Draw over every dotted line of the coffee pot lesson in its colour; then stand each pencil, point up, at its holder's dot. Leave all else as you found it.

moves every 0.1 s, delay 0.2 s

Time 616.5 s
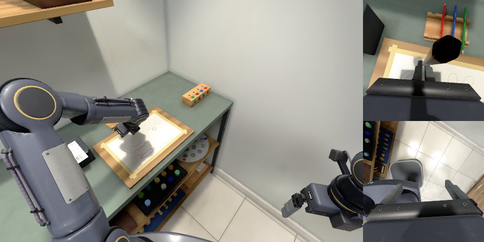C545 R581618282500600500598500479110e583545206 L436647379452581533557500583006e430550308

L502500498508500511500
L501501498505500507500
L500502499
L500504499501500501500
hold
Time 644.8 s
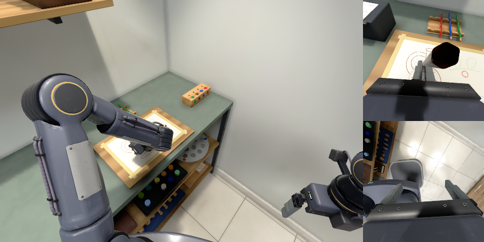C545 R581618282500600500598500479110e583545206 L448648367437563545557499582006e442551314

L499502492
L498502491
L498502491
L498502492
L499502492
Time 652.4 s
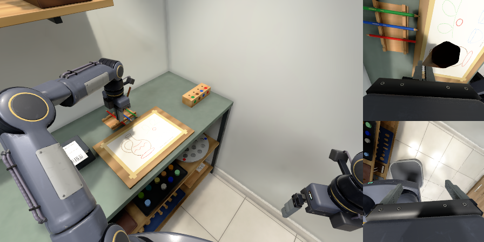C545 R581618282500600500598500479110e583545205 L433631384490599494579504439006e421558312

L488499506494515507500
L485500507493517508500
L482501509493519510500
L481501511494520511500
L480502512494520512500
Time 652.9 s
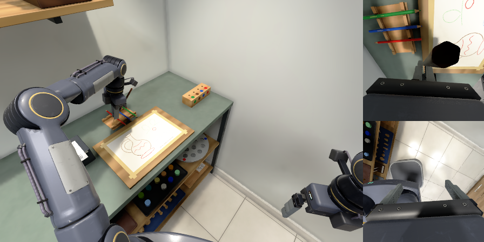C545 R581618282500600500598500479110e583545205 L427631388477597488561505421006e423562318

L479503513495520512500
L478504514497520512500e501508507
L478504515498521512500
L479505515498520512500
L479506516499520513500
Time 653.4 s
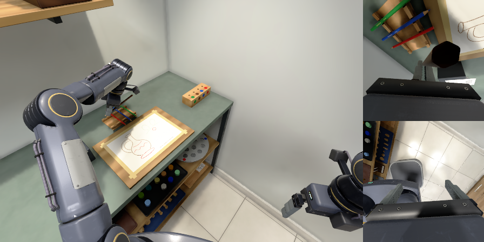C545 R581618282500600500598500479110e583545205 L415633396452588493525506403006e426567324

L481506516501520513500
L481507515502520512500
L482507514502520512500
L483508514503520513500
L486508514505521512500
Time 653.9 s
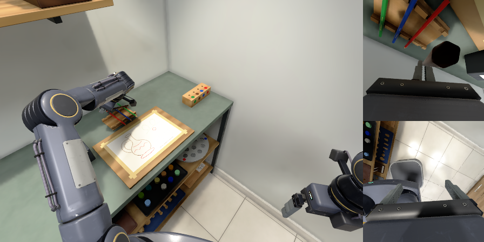C545 R581618282500600500598500479110e583545205 L404637405434574515486507401006e426567324

L488508513506521511500
L490507510506519511500e491498494
L494508508506517510500
L497507506506515507500
L499506504504511505500
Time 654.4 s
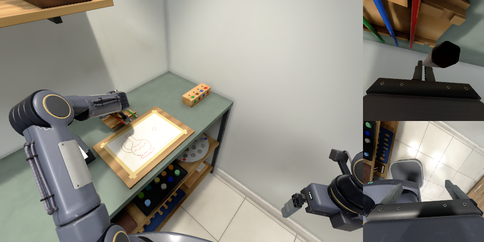C545 R581618282500600500598500479110e583545205 L397642412431555546449508414006e423566321

L499505502502506503500
L500503500
L500501499501501500500
hold
L499499499500500500500
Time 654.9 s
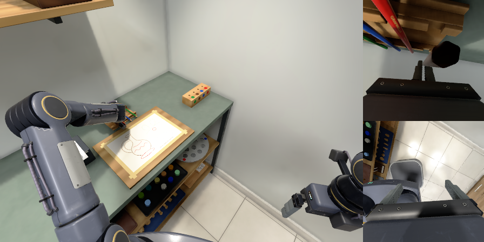C545 R581618282500600500598500479110e583545205 L397645414435548558437509423006e421567321

hold
hold
L501506499
L501513499
L500514499
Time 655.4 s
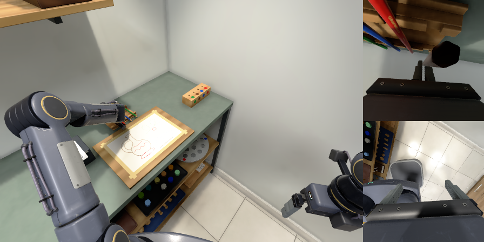C545 R581618282500600500598500479110e583545205 L397645414435548559437509423006e421566321

L499510499
L500506499
L500503499500500500510
hold
hold
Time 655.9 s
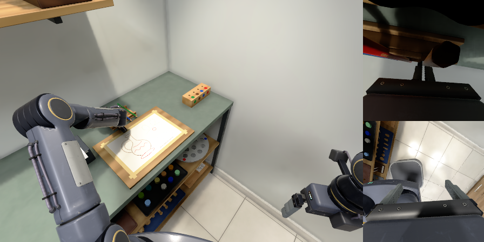C545 R581618282500600500598500479110e583545205 L397652414435548559437509423006e421570323

hold
hold
hold
L500490500
L500482499500499500500
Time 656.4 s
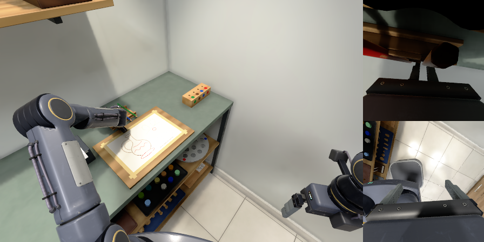C545 R581618282500600500598500479110e583545205 L397652414435549559437509423016e421570324

L501483498499496499500
L501490497497493497500
L501495497494488495500
L501497495492484493500
L502498494492481490500
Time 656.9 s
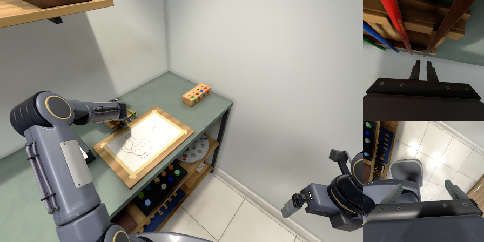C545 R581618282500600500598500479110e583545205 L397646413432552552443508418016e422567322

L503497493492479489500e503515512
L505496492492478488500
L506498492493478488500
L508497493495477488500
L509497492496478488500
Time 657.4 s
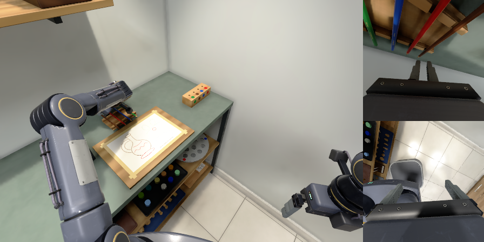C545 R581618282500600500598500479110e583545205 L399645410432572516479502402016e425573328

L510496490497478488500
L510496487498477488500
L512497481499477488500
L514497476500476488500
L515496476501476489500
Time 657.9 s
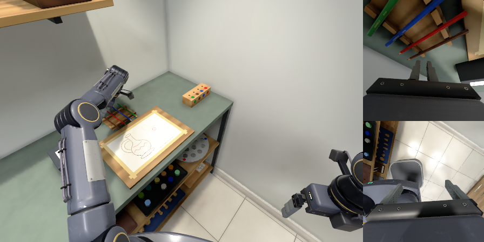C545 R581618282500600500598500479110e583545205 L404643405451586485522495402016e429583335

L516495479501476490500
L516496484501476491500
L515497487502476491500
L515497491503476491500
L515496494503475492500e488502495
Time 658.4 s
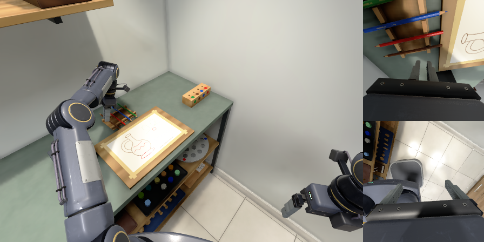C545 R581618282500600500598500479110e583545205 L413642394479593471561489421016e426582333

L514497497503475493500e490502496
L513497500503475493500e492501496
L513497503503475494500e493501497
L511497505503474495500
L510497507502474495500
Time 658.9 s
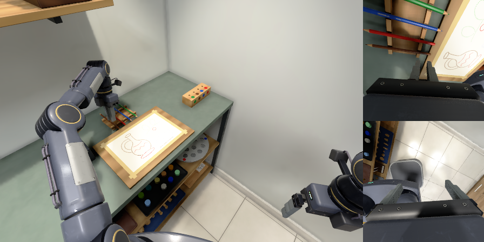C545 R581618282500600500598500479110e583545205 L420640393506596473588482456016e420582330

L509497509502474495500
L508499510502475496500
L507499512502474496500
L506498513502474496500
L505499513502475496500
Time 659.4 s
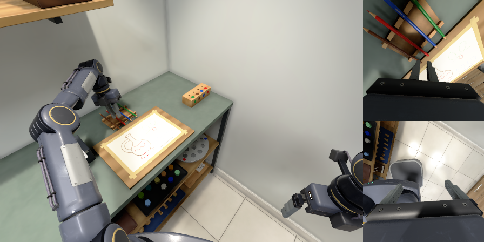C545 R581618282500600500598500479110e583545205 L425640398525596485597475502016e417582329

L506500509501474496500
L507500504501474496500
L506500501502475497500
L505500501502475496500
L504501501501477496500e490489485
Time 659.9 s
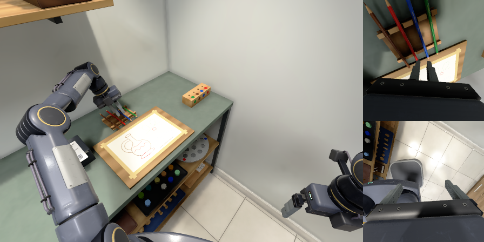C545 R581618282500600500598500479110e583545205 L429640403535594502583468546016e413579325

L503501501501481497500
L503502500501487498500
L502502499501492499500
L501501499
L501500499500499500500
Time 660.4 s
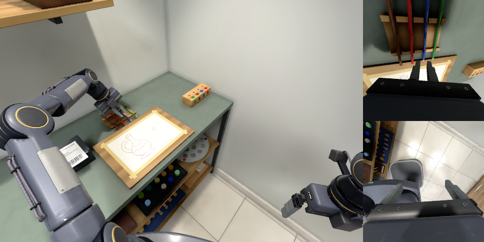C545 R581618282500600500598500479110e583545205 L430642404537591517560463571016e409573318

hold
L500499499
L500500500
L504507501
L508516502
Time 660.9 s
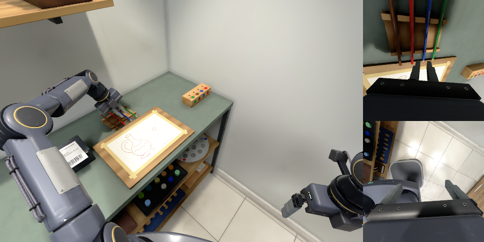C545 R581618282500600500598500479110e583545205 L430642404537591517559463572016e409572317

L510522503
L509522503
L506516502
L504508501
L502502500
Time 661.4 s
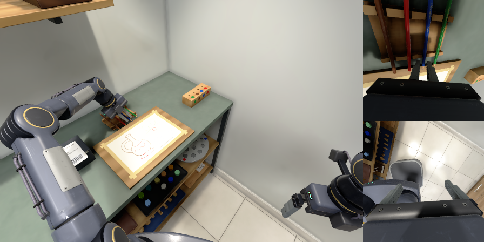C545 R581618282500600500598500479110e583545205 L434652406537591517559463572016e410576320

hold
L500499499500500500484
hold
hold
hold
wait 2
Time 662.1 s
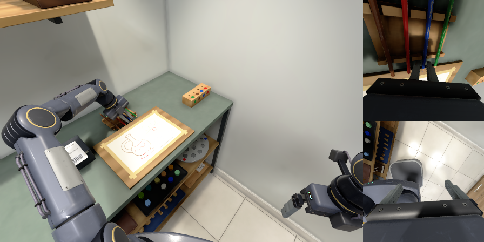C545 R581618282500600500598500479110e583545205 L435653406537591517559463572009e410577321

hold
hold
L501492499
L501485499500499500500
L501483498500497500500
L502485495498493501500
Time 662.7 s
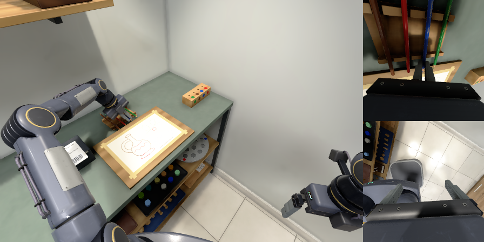C545 R581618282500600500598500479110e583545205 L435651406537591517559463572006e410576321

L506486490496488501500
L511486484495484501500
L517486477494481502500
L520487469493479502500
L525489464493478501500e512470475
